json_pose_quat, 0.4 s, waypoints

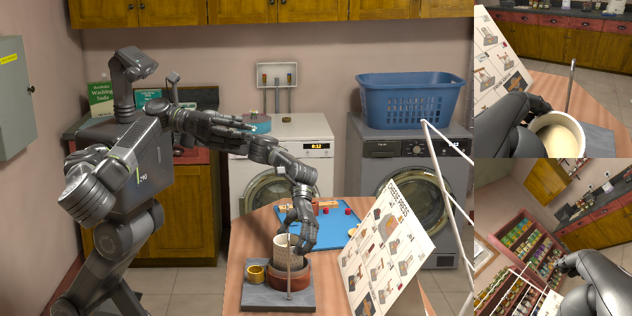R 476 -161 524, 80 57 -16, 59 -81 4, 96, tips 15 -12 123, 21 106 124, 4 106 125, -13 107 122, -28 104 102. L 537 -14 142, -33 -51 -79, -84 54 0, 77, tips 15 0 125, 21 -92 125, 4 -93 125, -13 -89 122, -27 -87 110. Base. Camera 1035 -1310 874, -42 85 -32, 90 44 -3
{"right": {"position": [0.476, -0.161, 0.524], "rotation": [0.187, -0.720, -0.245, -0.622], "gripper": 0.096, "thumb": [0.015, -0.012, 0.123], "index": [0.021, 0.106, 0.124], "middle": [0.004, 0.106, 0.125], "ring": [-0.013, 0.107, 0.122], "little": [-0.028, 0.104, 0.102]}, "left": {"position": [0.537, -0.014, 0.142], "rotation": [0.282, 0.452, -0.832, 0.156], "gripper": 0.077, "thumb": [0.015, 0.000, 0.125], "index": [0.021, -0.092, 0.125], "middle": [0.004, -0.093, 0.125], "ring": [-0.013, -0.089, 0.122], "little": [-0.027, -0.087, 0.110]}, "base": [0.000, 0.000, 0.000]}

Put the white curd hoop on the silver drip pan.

{"right": {"rotation": [0.186, -0.719, -0.246, -0.623]}, "left": {"position": [0.537, -0.014, 0.137], "gripper": 0.062, "thumb": [0.016, -0.032, 0.124], "index": [0.020, -0.073, 0.125], "middle": [0.004, -0.082, 0.124], "ring": [-0.013, -0.084, 0.121], "little": [-0.028, -0.090, 0.109]}}
